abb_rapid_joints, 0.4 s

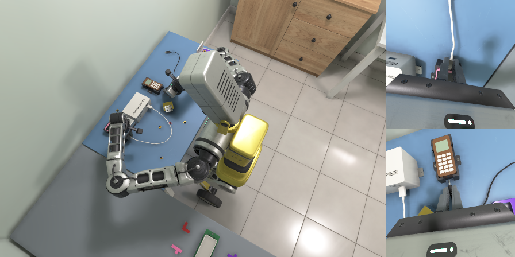R joints 56 44 -69 130 -148 93 75, 441 -139 42, 62 1 -79, 0 -100 -1, 8. L joints 91 44 -96 98 -91 85 -125, 462 192 39, 1 0 -100, 0 100 0, 11. Torso joints 319. Base. Camera -25 397 1151, 18 -34 -92, -88 -48 0
T_ROB_R: MoveAbsJ [56.5,43.9,-69.2,130.2,-147.9,93.0,74.6], vmax, fine, tool0;
T_ROB_R: g_MoveTo 7.7;
T_ROB_L: MoveAbsJ [90.9,43.7,-95.8,98.4,-90.5,84.8,-125.2], vmax, fine, tool0;
T_ROB_L: g_MoveTo 10.6;
Set_torso [319.0];
Set_base [0.0,0.0,0.0];

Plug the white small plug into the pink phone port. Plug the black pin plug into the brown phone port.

T_ROB_R: MoveAbsJ [56.9,43.4,-68.9,128.6,-147.6,92.3,73.7], vmax, fine, tool0;
T_ROB_R: g_MoveTo 0.0;
T_ROB_L: MoveAbsJ [90.9,43.7,-95.8,98.6,-90.4,84.9,-125.2], vmax, fine, tool0;
T_ROB_L: g_MoveTo 0.0;
Set_base [-0.2,0.0,0.0];
